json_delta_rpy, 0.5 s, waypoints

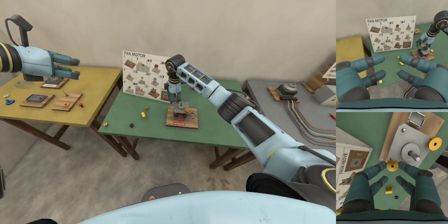R 582 -124 958, 0 0 -100, -100 -10 0, 22, tips 18 -18 132, 19 20 131, -19 16 130, -19 -17 131. L 523 225 1237, 67 -47 -57, -58 -82 0, 24, tips 19 20 109, 19 -20 109, -19 -20 109, -19 20 109. Base. Camera 128 -12 1443, 60 -11 -79, -17 -99 0

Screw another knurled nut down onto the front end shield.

{"right": {"position": {"x": 3.2, "y": -1.6, "z": -10.0}, "grip": 0.06, "thumb": {"thumb_x": 0.0, "thumb_y": 2.6, "thumb_z": -1.4}, "index": {"index_x": 0.0, "index_y": -3.2, "index_z": -0.9}, "middle": {"middle_x": 0.0, "middle_y": -0.4, "middle_z": 0.8}, "ring": {"ring_x": 0.0, "ring_y": 0.3, "ring_z": 0.2}}, "left": {"position": {"x": -0.1, "y": 0.2, "z": 0.0}, "rotation": {"roll": 0.1, "pitch": 0.1, "yaw": 0.0}, "thumb": {"thumb_x": 0.0, "thumb_y": 0.3, "thumb_z": -0.1}, "index": {"index_x": 0.0, "index_y": -0.1, "index_z": -0.1}, "middle": {"middle_x": 0.0, "middle_y": 0.3, "middle_z": -0.1}, "ring": {"ring_x": 0.0, "ring_y": 0.1, "ring_z": -0.1}}, "base": {"forward": 0.2, "left": -0.2, "turn_left": 0.0}}
